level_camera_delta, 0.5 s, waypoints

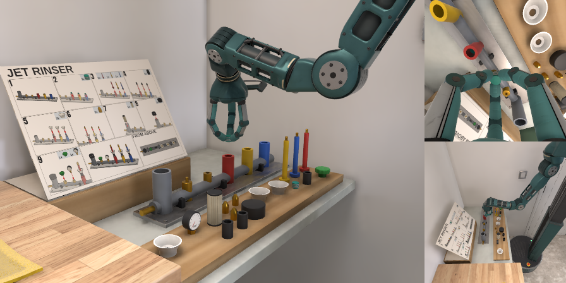R 44 240 1006, 2 100 8, -20 8 -98, 12, tips 0 -13 151, 12 7 151, -13 7 151. Base. Camera 382, 0 25 97, 100 0 0

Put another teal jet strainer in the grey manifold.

R550515607499513500497t500519489i475486482m527484480 B500500500
